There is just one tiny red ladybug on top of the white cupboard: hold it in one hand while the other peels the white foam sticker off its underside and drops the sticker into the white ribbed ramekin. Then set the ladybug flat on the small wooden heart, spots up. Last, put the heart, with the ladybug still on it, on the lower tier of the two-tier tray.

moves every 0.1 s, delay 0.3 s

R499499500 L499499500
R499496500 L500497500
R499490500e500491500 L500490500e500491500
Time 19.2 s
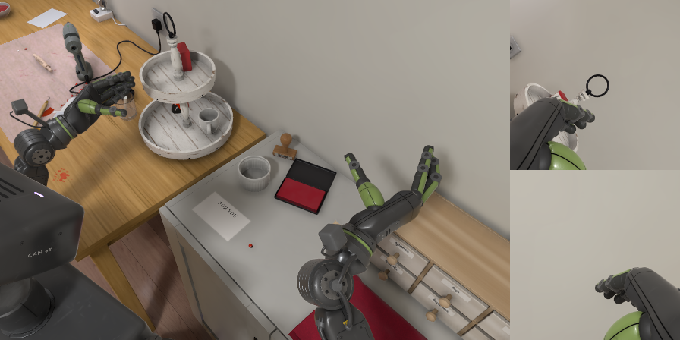C550 R553612350508486599597478489096t515488623i521606624m504606625r487607622l472604602e547665247 L426638422599487509510509401096t515512623i521394624m504394625r487393622l472396602e355713362

R500482500e500482499 L500482500e500482499
R500475500e500477500 L499475500e500477501
R500473500e501477503 L499473500e500476504
R499475500e501478502 L499475500e500477503
R499478500e500479500 L500479500e500480500
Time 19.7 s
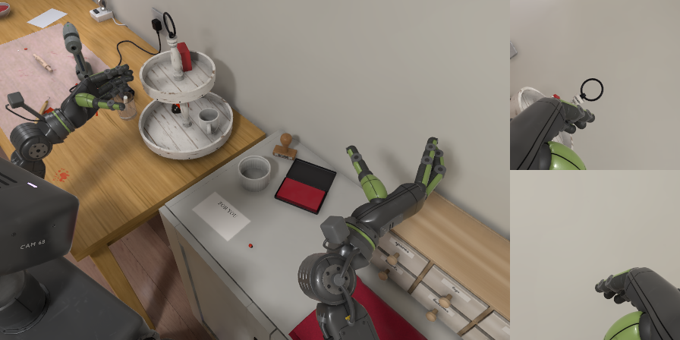C550 R553606350508485599597478489096t515488623i521606624m504606625r487607622l472604602e548661247 L427633422599487509510509401096t515512623i521394624m504394625r487393622l472396602e355708363

R499482500e499480498 L500483499e500482496
R499489499e498484496 L499489499e499486493
R499496499
hold
hold
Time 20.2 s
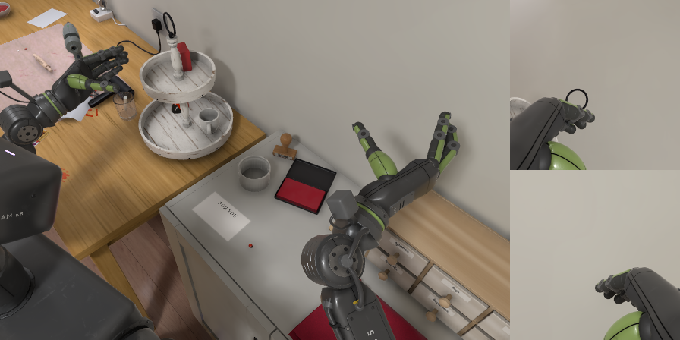C550 R553594350508486599597478489096t515488623i521606624m504606625r487607622l472604602e548650247 L427621422599487509510509401096t515512623i521394624m504394625r487393622l472396602e355697363

hold
hold
Lm500501500
Li498500500m500515500r500508501l500501501
Li496500500m500547485r500538496l502520507
Li495500500m501555465r502563471l505552499
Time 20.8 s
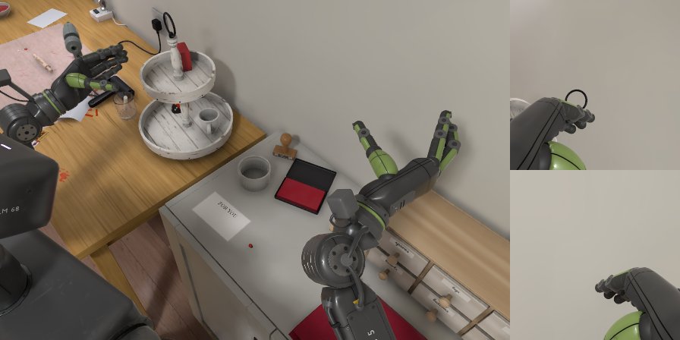C550 R553594350508486599597478489096t515488623i521606624m504606625r487607622l472604602e547648247 L426621422599487509510509401096t515512623i521394624m504394625r487393622l472396602e355695362

Lm502543453r502555450l507563472
Li498500500m502519463r502529451l505543452
Lr501506472
Ll500500481
Lr501499497
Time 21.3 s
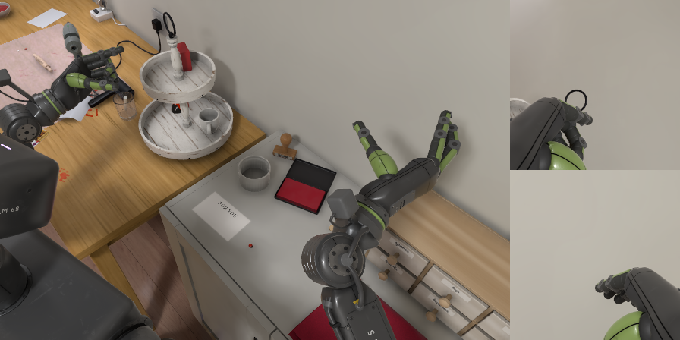C550 R553594350508486599597478489096t515488623i521606624m504606625r487607622l472604602e547648247 L426621422599487509510509401072t515512623i516396624m505453586r489459585l478456591e355695362

Rm500499500 Lr500500498l501500498
Ri498500500m500485500r500492501l500499501
Ri496500500m500453485r500462496l502480507 Lr500500499
Ri495500500m501444465r502437471l505448498
Rm502457453r502445450l507437472
Ri498500500m502481463r502472451l505457452
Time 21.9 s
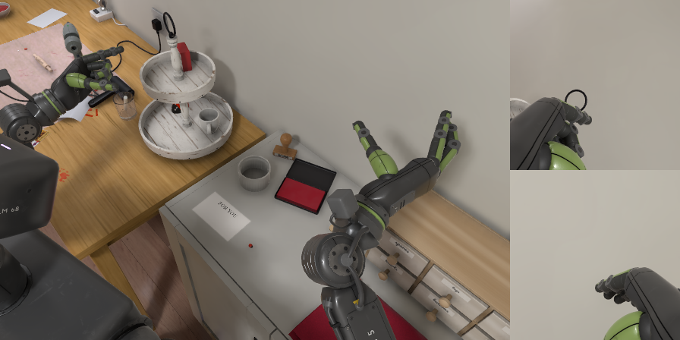C550 R553594350508486599597478489096t515488623i521606624m504603625r487605622l472604602e547648247 L426621422599487509510509401072t515512623i516395624m506457575r490460567l479461560e355695362

Rr501495471l503484462
Rl500501482
Rl500501495
R501500502499499501500t500511501i499489501r500500499l500501496 L501500502501501501500t500489501i499511501
R504502507498497503500r500500499 L503501506502502504500t500488501
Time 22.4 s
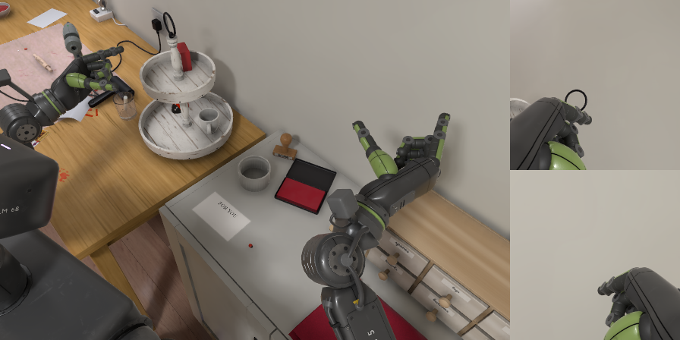C550 R553594350508486599597478489072t515488623i516605624m506544576r489540570l479538566e547648247 L426621422599487509510509401072t515512623i516395624m506457575r490460566l479461560e355695362

R503507510497493505500t500513501i500487501 L508504506503503508500t500487501i500513501
R497513510495490508500t500510497i500487490 L514508502505505513500t500490497i500513490
R491516510494488510500t500512490i500487486 L520511496506506516500t500489491i500513486
R489518512493487511500t501513483i501489483 L523512491506507516500t501487483i501511483
R490520514493487511500t501509485i502491490 L525513488506507516500t501491485i502509490
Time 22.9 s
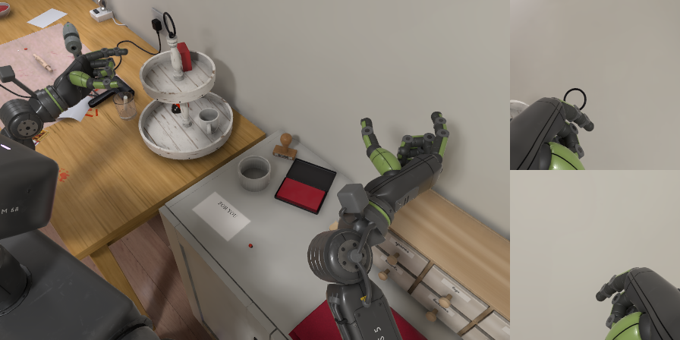C550 R554596353503489599598482495055t515499624i515594625m506543575r490540566l478539559e548648247 L428622424600493505506512401054t515501624i515406625m506457575r490460566l479461560e352693365

R491521516493488511500t501511491i502490496 L527514486507506516500t501489490i502510496
R492523517493488511500t500511496i501490499 L530515485507506516500t500489496i501510499
R492523518493487511500t501510499i500495500e502499503 L531515484506507516500t501490499i500505500
R492523518493487511500t501508499i500495500 L532516482506507516500t501491500i500505500
R491523518493487511500t500498500i501498500m500500499 L533516480506507516500t500501500i500502499l500500499
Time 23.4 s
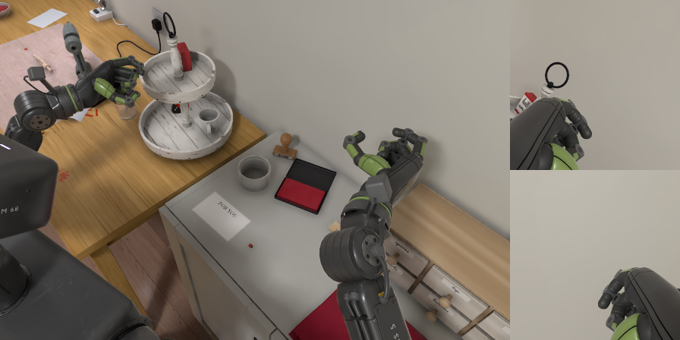C550 R549607360481499598598503519027t517516608i517574608m506543575r490540566l478539559e548646246 L441631419597523495489523403027t517484608i517426608m506457575r490460566l479461560e347684374

R491524519493487511500t500502499i502492497m500500497r500500498l501500498 L534516477507507516500t500499498i502508497m500500497r500499498l500500498
R491524520494488510500t500500501i500498500m500501500r501500500l501500500 L534517475507506516500t500501500i500502500m500500499r500499500l500500499
R491525520494488510500t500503500m500500501r500500501 L533518472506506516500t500498500r500500501
R491525519493487511500i499499501m500500501r500500501l500500501 L531518469506507516500t500499500i500501501r500500501l500500501
R491525519493487511500t500508497i501493497m500500498r499500498l500500499 L529518466506507515500t500492497i501508497m500500498r500500498l500499499
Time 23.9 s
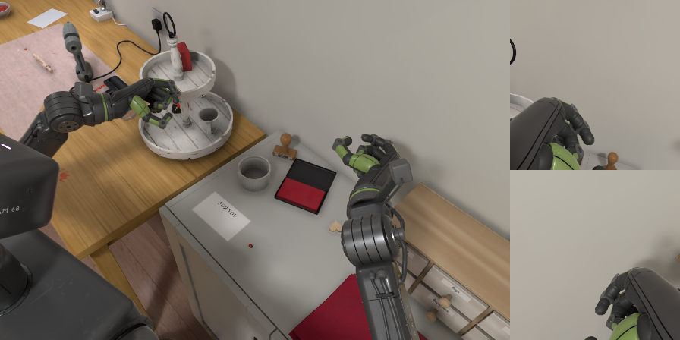C550 R544621371457504590588527540015t517525606i518566607m506543574r490540566l479539559e549648251 L459641409584552487469528409014t517475606i518434607m506457574r490460566l479461559e356678386

R490525520493487510500t500502499i500498499m500500499r500500499l500499500 L526519464506507515500t500498500i500502500m500500501r500500499l500500501
R490525520493487510500t500500501i499503501m500500501r500500501l500500501 L523520463507507516500i499497501r500500501
R490524520493487511500i499505502r500500501l500500501 L521520464507507516500r500500501
R490524520493488511500t500498501 L520521467506507516500
R490525520493488511500 L520522469506507516500i500499500
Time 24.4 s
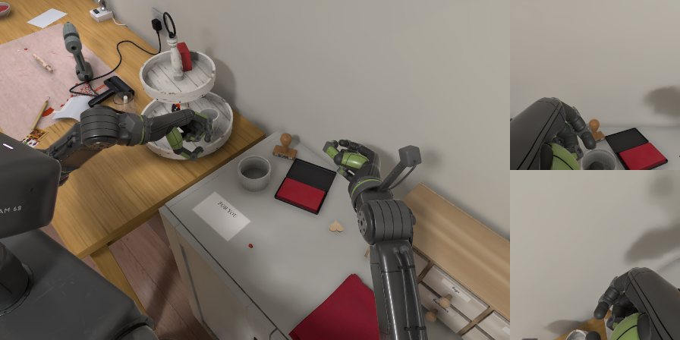C550 R539635382436504577569548554005t517532605i518560606m506544572r490540565l479539559e549653262 L476653392563576486450526417005t517469605i518440606m506457572r490459565l478461559e377675393

R490525520494488510500 L521523471506507516500
R490524520494487510500 L523524473506507516500
R490523520493487511500 L524526475507507516500e537485496
R490522519493488511500 L524527477507507515500e533473502
R491519517494490509500 L519527482505505512500e526476502
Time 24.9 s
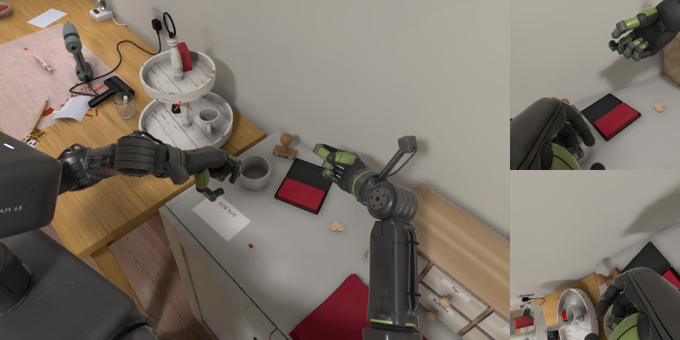C550 R534649393420497560543567560010t517529606i518565608m506543574r490540566l479539560e546660278 L487667375535593490433517428010t517471606i518435608m506457574r490459566l478461560e400671394

R492516513496492506500 L512524488502503507500e515492498
R494509507498495503500 L506516493501501503500
L501507497
R499499500
hold
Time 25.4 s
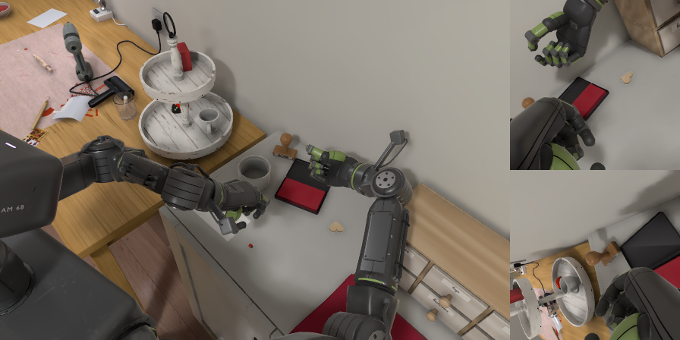C550 R530661402410487542516579559010t517529606i518565608m506543574r490540566l479539560e540663296 L497682365510599498423506436010t517471606i518435608m506457574r490459566l478461560e415662393

hold
hold
R498498500
R498497500 L498498500
hold
L498498499
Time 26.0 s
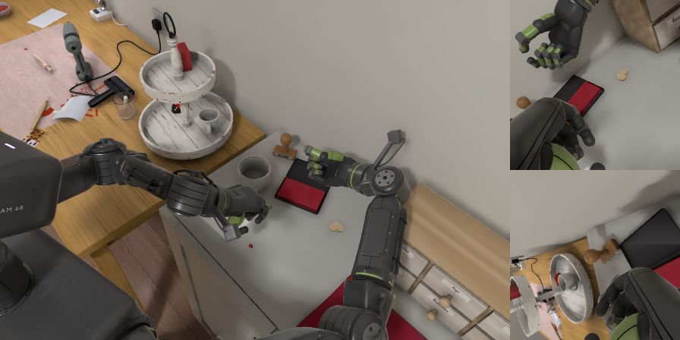C550 R529662402410486541514580559010t517529606i518565608m506543574r490540566l479539560e539663298 L498684364510600498423506436010t517471606i518435608m506457574r490459566l478461560e416663392

hold
hold
L498506501
L498516503500499500500
L497526504500498500500
L497531504500497500500
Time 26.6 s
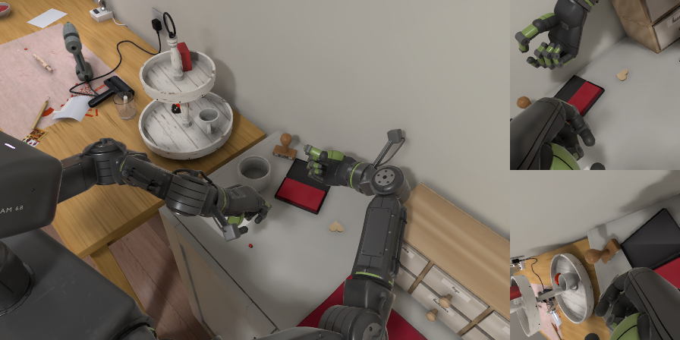C550 R529662402410486541514580559010t517529606i518565608m506543574r490540566l479539560e539663298 L498684364510600498423506436010t517471606i518435608m506457574r490459566l478461560e416663392

L498528502500497500500
L498520500
L498510500
hold
hold
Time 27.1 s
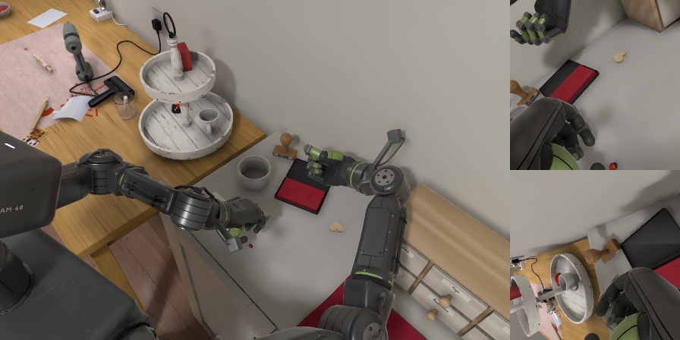C550 R529662403410486541514580559010t517529606i518565608m506543574r490540566l479539560e539663298 L497698366509600498426506433010t517471606i518435608m506457574r490459566l478461560e412670390

L499499499
hold
hold
hold
L499499499
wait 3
L499501499
L499504498
L499508498500500499500e498501499
L499509498
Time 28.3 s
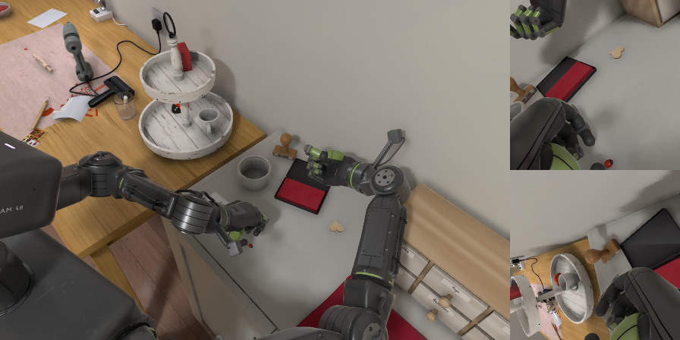C550 R529662402410486541514580559010t517529606i518565608m506543574r490540566l479539560e539663298 L497700366509600499426506433010t517471606i518435608m506457574r490459566l478461560e411671390

L499508499500499499500
L499506499
hold
hold
hold
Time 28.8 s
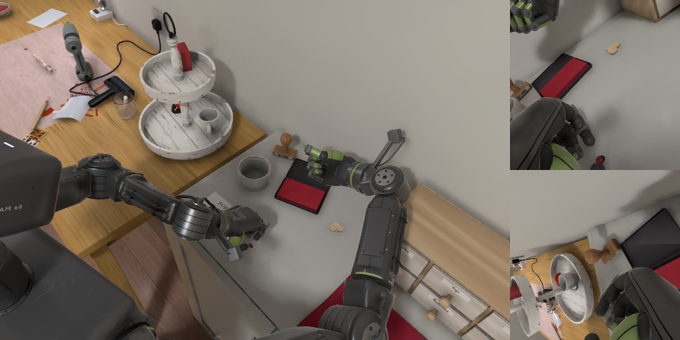C550 R529662402410486541514580559010t517529606i518565608m506543574r490540566l479539560e539662298 L497704365510599499426507433010t517471606i518435608m506457574r490459566l478461560e410673389

hold
L499500500
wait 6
L498500500
hold
L499499500
L499499500
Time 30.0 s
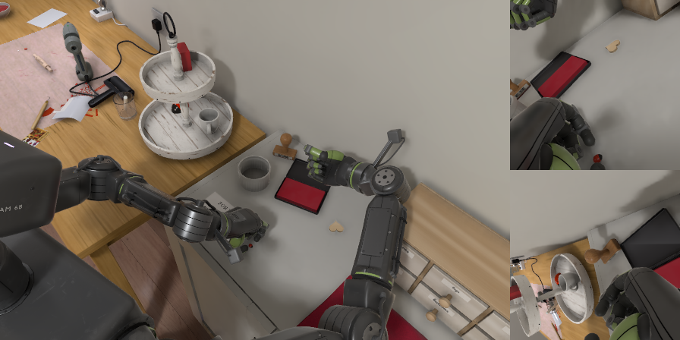C550 R529662402410486541514580559010t517529606i518565608m506543574r490540566l479539560e539662298 L497705365510599499427507433010t517471606i518435608m506457574r490459566l478461560e410673388

hold
L499499500
L499499500
hold
hold
hold
hold
L499500500
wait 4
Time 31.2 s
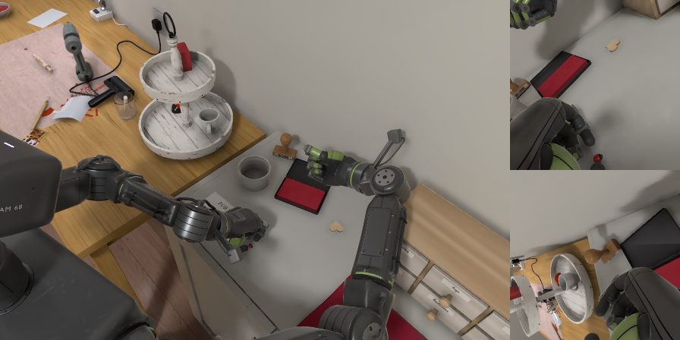C550 R529662402410486541514580559010t517529606i518565608m506543574r490540566l479539560e539662298 L497706365510599499427507433010t517471606i518435608m506457574r490459566l478461560e409673388

L499500500
hold
L499501501
L499501501
L499501501
L499499500
hold
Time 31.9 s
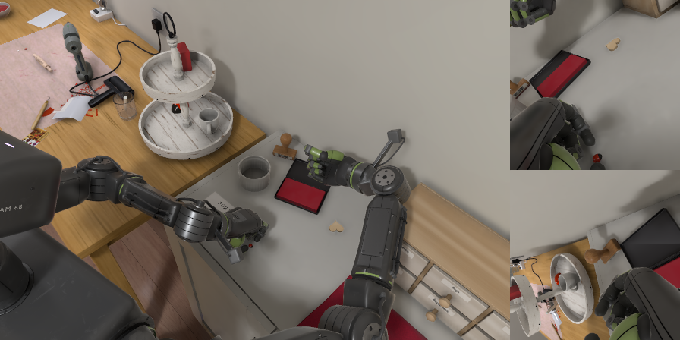C550 R529662402410486541514580559010t517529606i518565608m506543574r490540566l479539560e539662298 L497707366510599499427507433010t517471606i518435608m506457574r490459566l478461560e409674388

hold
hold
hold
Lt501501501
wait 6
Lt500495500i501505500
hold
Li500505500
Li500505500
Lt500499500i500505500
Lt500499500i501505500
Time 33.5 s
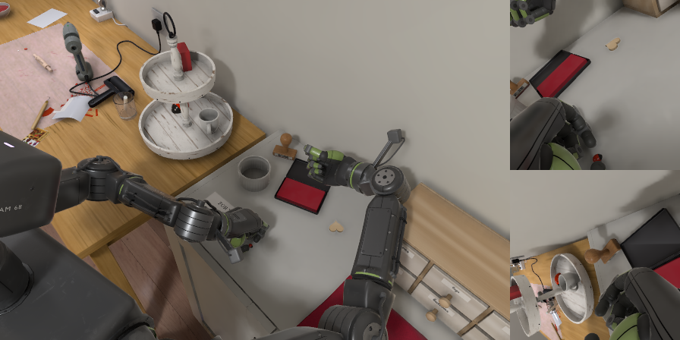C550 R529662402410486541514580559010t517529606i518565608m506543574r490540566l479539560e539662298 L497707366510599499426507433005t518468607i518438608m506457574r490459566l478461560e409674388

Lt500497500i501505500
Lt500497500i501505500
Lt500496500i500504500
Lt500499499i500502499m500500499l500500499
Lt500498498i500502498m500500497r500500497l501500498
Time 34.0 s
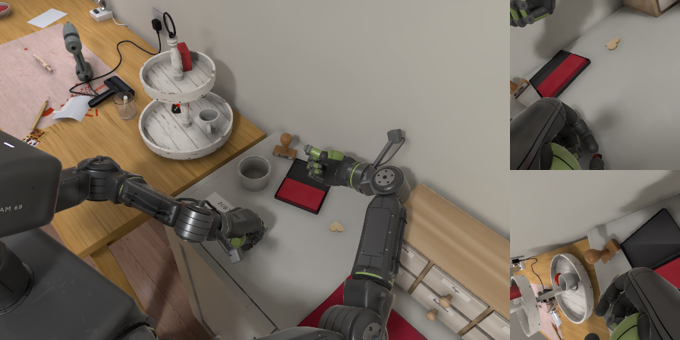C550 R529662402410486541514580559010t517529606i518565608m506543574r490540566l479539560e539662298 L498707366510599499427507433000t518465607i519445608m506457574r490459566l478461560e409674388

Ll501500497
Lm500500497r500500497
Lm500500497r500500497l500500498
hold
hold
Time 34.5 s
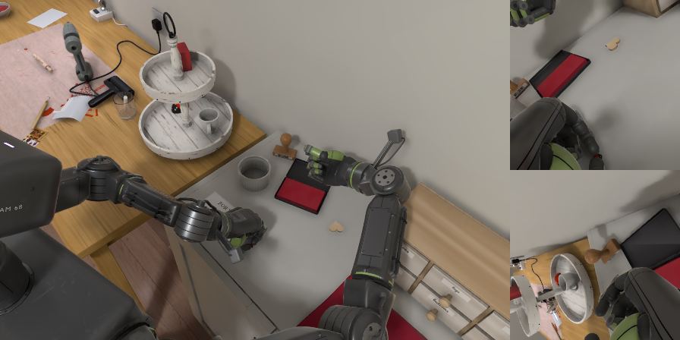C550 R529662402410486541514580559010t517529606i518565608m506543574r490540566l479539560e539662298 L498707366510599499427507433000t518465607i519446608m506457572r490459564l479461558e409674388

Lt500498499m500500498r499499499l500499499
L498498500
L498496500
L499495500
L499494499
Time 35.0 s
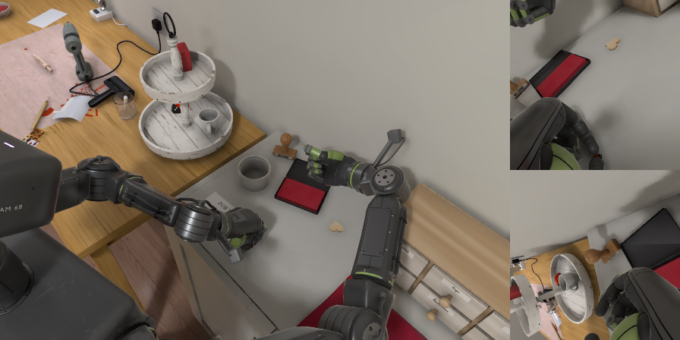C550 R529662402410486541514580559010t517529606i518565608m506543574r490540566l479539560e539662298 L497707366510599499427507433000t518465607i519446608m506457568r490459561l479461556e409674388

L499494499
hold
L499498500
hold
hold
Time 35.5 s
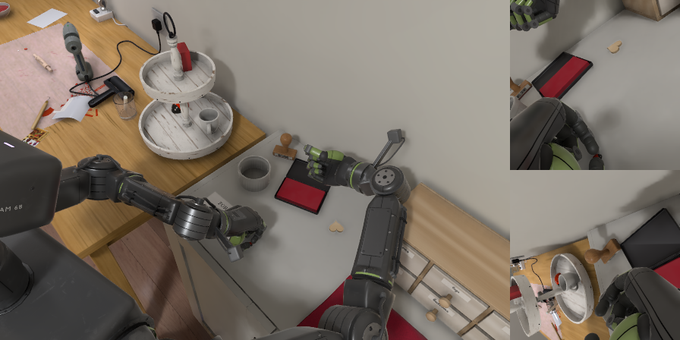C550 R529662402410486541514580559010t517529606i518565608m506543574r490540566l479539560e539662298 L497704366510599499427507433000t518465607i519446608m507457568r490459561l478460555e409673389

R497501500t501505500i501495500 L498490502
R495504501 L498480505500500498500
R493506502t500504500 L496472512499501493500t500497499i500503499l500500499
R491508503t500502500i500495500 L494470519497502488500
R489508504 L493472524495502484500
R489507504t500502500 L493477525494502482500e460499511
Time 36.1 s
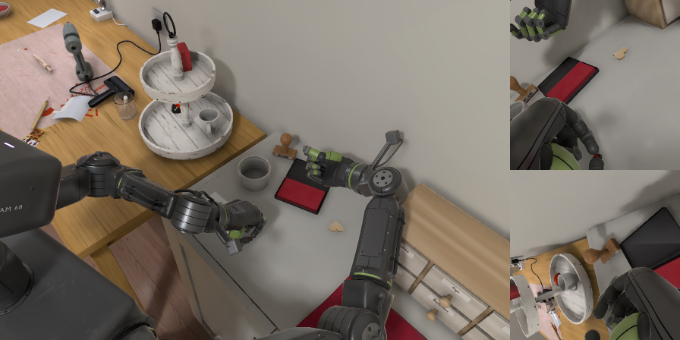C550 R528663403410486541514580559004t518533606i518561608m506543574r490540566l479539560e539663298 L497699367513599498427508433000t518465607i519446608m507457568r490459561l478460555e409672390

R489506504t500502500 L494481525495502482500e459500508
R489506504 L495483524495502482500e461502503
R488505504t500501499i500497499m500500499l500500499 L495485524495502482500e462504500
R487504504t500501500i500499500m499500500l501500500 L495487525494501482500e465504498
R487503504t500502499i500497499m500500499 L495488525494501482500
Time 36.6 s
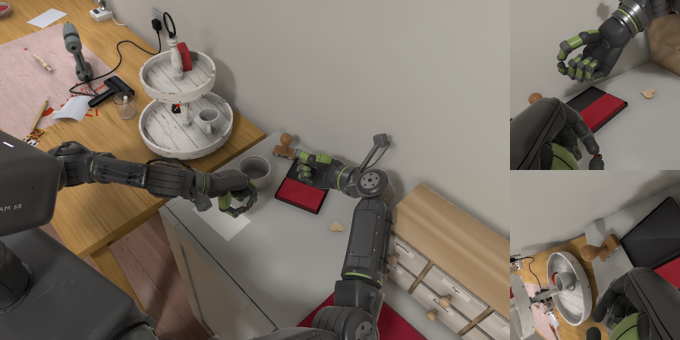C550 R523668405410486541514580559000t518536607i518557608m506543574r490540566l479539560e537666299 L496686380542590489429525434000t517465607i519446609m507457567r490459560l478460555e391670396

R487502504t500501500i500501500m500500501 L496488524495502482500
R487502504 L496489524495502481500
R487501504 L497490523495502481500
R487500504 L497491523495502482500
R487500504 L498492522495502482500
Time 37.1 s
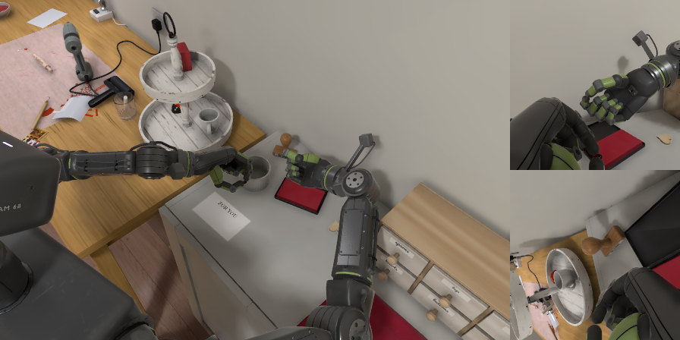C550 R517670408410486541514580559000t518537606i519556607m506543574r490540566l479539559e535668300 L495679393568570479438540433000t517465607i519446609m507457567r490459560l478460554e373672395

R487500504 L498492522494502482500i501504498
R487499504 L499493521494502482500
R488499504 L500493521495502481500
R488499504 L501494519495502481500
R487498503 L502495517495501482500
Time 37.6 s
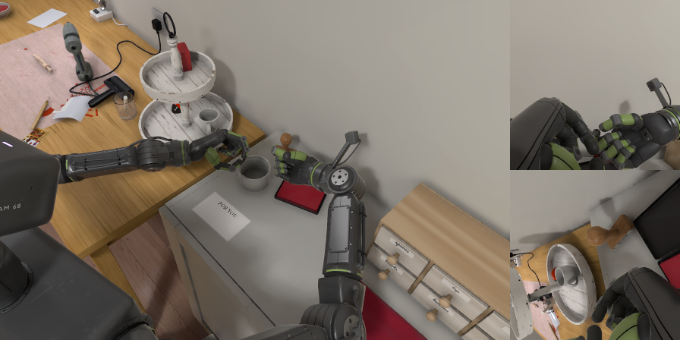C550 R510671411410486541514580558000t518537606i519557608m506543575r490540566l479539559e533669302 L494673406586541470451552430000t517465607i519446609m507457567r490459560l478460554e367675391

R487497503 L504496515495501483500
R490498502 L506497510496502487500
R493498502 L507498505497501491500
L505498501
hold
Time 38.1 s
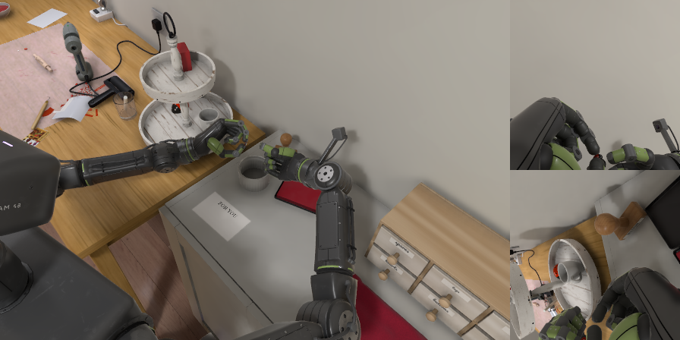C550 R503671414410486541514580558000t518537606i519557608m506543575r490540566l479539559e531670303 L496670416593508465467559427000t517465607i519446609m507457567r490459560l478460554e373679390

L499498499500500499500
L499499499
R499499499
hold
hold
